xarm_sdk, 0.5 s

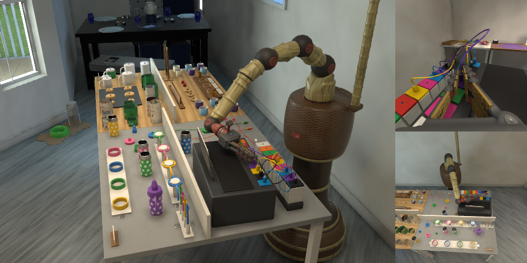R 742 165 201, 2 98 -19, 100 -2 1, 11. Base. Camera 1840 1162 1102, -55 -69 -47, -78 63 -1
arm.set_servo_cartesian([742.5, 165.0, 201.4, 175.9, -79.0, 93.1])
arm.set_gripper_position(73)
base.move(0.0, 0.0, 0.0)

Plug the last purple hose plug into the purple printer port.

arm.set_servo_cartesian([745.4, 166.0, 195.1, 176.3, -79.0, 92.6])
arm.set_gripper_position(3)
base.move(0.1, 0.1, 0.0)
